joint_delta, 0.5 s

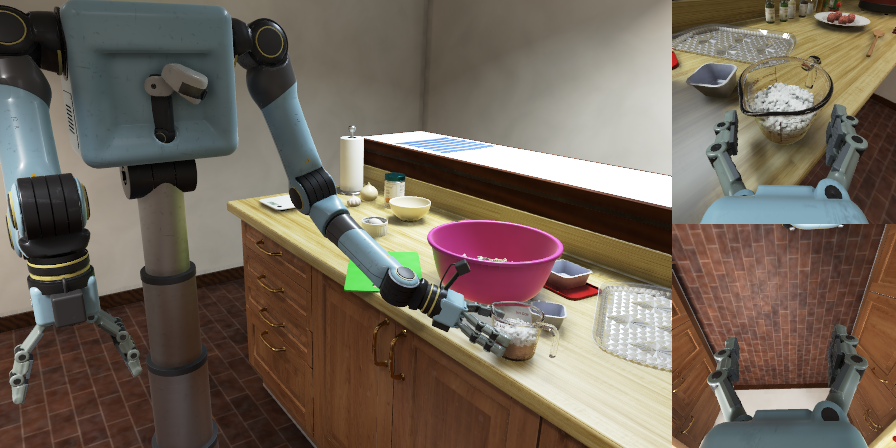R joints 29 0 86 0 -115 0, 515 -241 1100, 0 0 -100, 0 100 0, 104. L joints 8 14 58 -72 -35 -80, 527 527 954, 65 67 -34, 71 -70 -1, 104. Torso joints 703. Camera 1171 -272 1492, -81 50 -30, 53 85 0

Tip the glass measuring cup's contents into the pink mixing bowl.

L569512379433536581500
